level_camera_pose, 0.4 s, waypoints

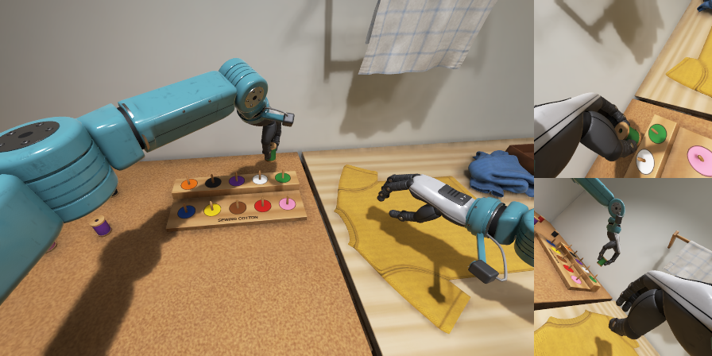R 260 363 344, -33 81 49, -46 -59 67, 24, tips 15 27 124, 21 66 125, 4 66 125. L 9 332 504, 2 100 0, -32 1 -95, 23, tips 15 -28 124, 21 -66 126, 4 -65 126. Base. Head 0 40. Camera 1260, 0 64 76, 100 0 0
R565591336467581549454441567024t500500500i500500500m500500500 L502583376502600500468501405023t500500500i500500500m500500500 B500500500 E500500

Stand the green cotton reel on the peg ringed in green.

Rt500499500 L511587376502600501464502407008t501488497i499509498m500504499
